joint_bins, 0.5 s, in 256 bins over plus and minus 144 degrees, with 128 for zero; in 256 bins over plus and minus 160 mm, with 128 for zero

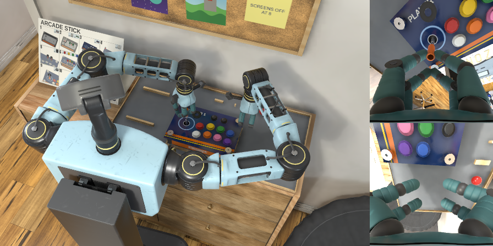R joints 100 76 -95 109 94 -94 34, 435 -354 160, 0 0 -100, 100 -2 0, 31, tips 19 -24 109, 19 24 110, -19 23 109, -19 -23 109. L joints 105 -8 -99 76 -75 87 -48, 409 -110 163, 1 7 -100, -64 -76 -6, 8, tips 18 11 131, 19 -13 131, -19 -6 130, -19 5 130. Torso joints 809. Base. Camera -392 -354 1227, 57 17 -81, 26 -96 -1

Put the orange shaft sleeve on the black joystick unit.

128 128 128 128 128 128 128 72 128 128 128 128 128 128 128 128 128 128 128 128 127 127 126 127 128 127 136 0 128 128 128 128 128 128 128 128 128 128 128 128 128 128 128 128
